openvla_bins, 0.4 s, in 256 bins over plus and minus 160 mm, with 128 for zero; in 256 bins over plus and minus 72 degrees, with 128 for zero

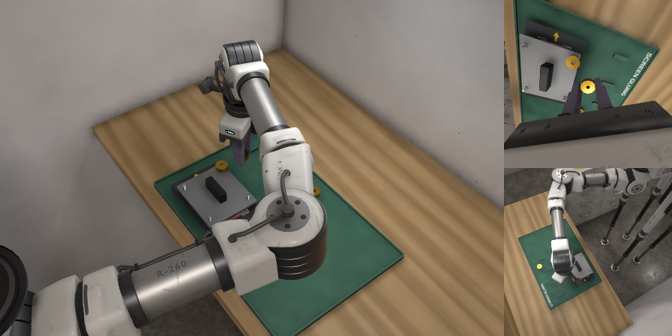R -19 -31 1036, 0 68 73, 38 -68 63, 25. Base. Camera 819, 1 -68 -73

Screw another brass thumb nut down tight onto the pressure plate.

111 156 102 129 79 76 43 128 128 128
